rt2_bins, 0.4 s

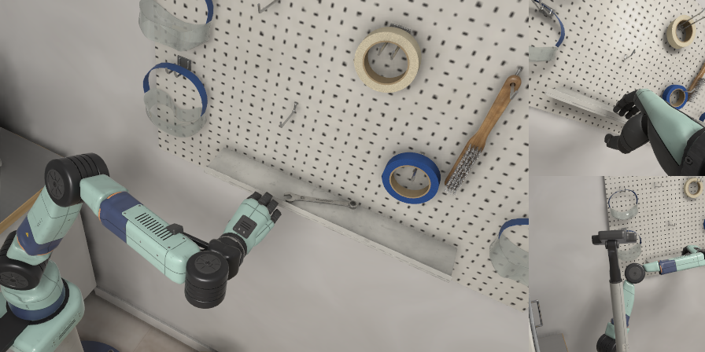R 225 -517 1286, 69 11 -72, 72 -16 67, 45, tips 15 17 124, 21 77 125, 4 77 125, -12 78 122, -27 80 109. Camera -394 -735 2064, 67 22 -71, 43 -89 13

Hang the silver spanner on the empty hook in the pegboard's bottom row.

0 145 80 123 101 93 162 135 128 128 128 128 128 128 128 128 128 128 128 128 128 128 128
